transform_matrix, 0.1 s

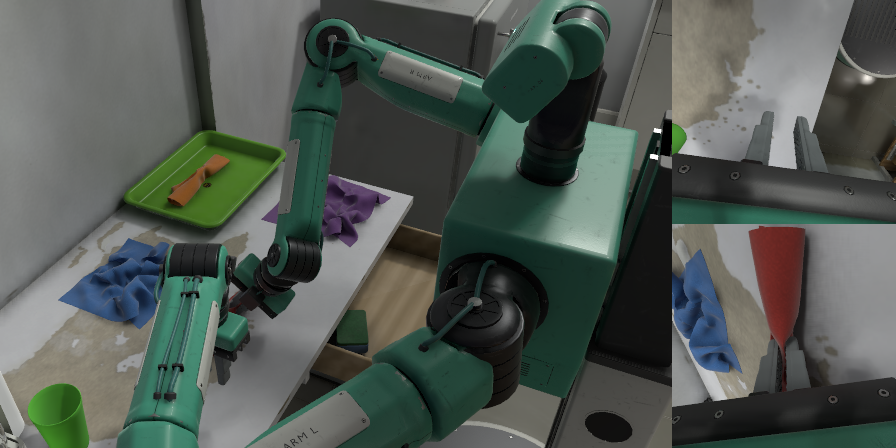R 539 49 782, 61 -1 -79, -79 1 -61, 6. L 442 266 882, 0 0 -100, -100 0 0, 22. Base. Camera 14 796 1692, 31 -72 -62, -91 -40 1
right matrix: -0.013 -0.791 0.611 0.539 -1.000 0.007 -0.012 0.049 0.005 -0.612 -0.791 0.782; gripper: 0.006
left matrix: -0.003 -1.000 0.000 0.442 -1.000 0.003 0.000 0.266 0.000 0.000 -1.000 0.882; gripper: 0.022
base: 0.000 0.000 0.000

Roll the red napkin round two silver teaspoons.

right matrix: -0.011 -0.876 0.481 0.537 -1.000 0.005 -0.014 0.048 0.010 -0.481 -0.876 0.779
left matrix: -0.002 -1.000 0.000 0.442 -1.000 0.002 0.000 0.266 0.000 0.000 -1.000 0.882
